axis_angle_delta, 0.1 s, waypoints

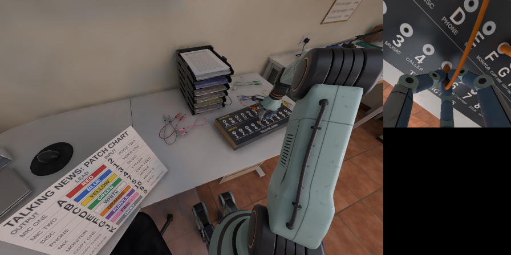R 396 -383 839, 0 0 -100, 35 -94 0, 5, tips 0 -11 146, 9 5 146, -9 5 146. Base. Camera 53 185 1394, 58 -21 -79, -34 -94 0

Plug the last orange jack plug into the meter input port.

position: 0.0 0.1 -1.5; rotation: 0.66 -0.75 0.00 0.4; gripper: 0.0; thumb: 0.0 0.4 -0.2; index: -0.7 -0.3 -0.3; middle: 0.7 -0.3 -0.4
base: 0.0 0.0 0.0
